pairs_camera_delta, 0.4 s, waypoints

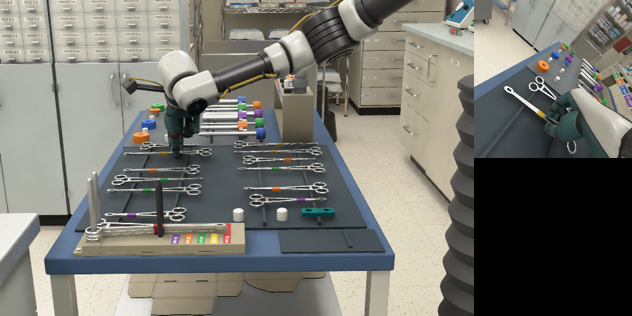R -137 -17 1373, 1 95 31, -8 -30 95, 9, tips 15 35 125, 24 58 125, 6 59 126, -10 40 65, -21 39 59. Base. Camera 426, -1 -95 -31

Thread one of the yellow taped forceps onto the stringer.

position x=+1 y=-3 z=-1 grip=-9 thumb thumb_x=+2 thumb_y=+17 thumb_z=-6 index index_x=-1 index_y=-7 index_z=-2 middle middle_x=+0 middle_y=-9 middle_z=-4 ring ring_x=+0 ring_y=+0 ring_z=-4 little little_x=+1 little_y=+1 little_z=-4 | base forward=+0 left=+0 turn_left=+0.0
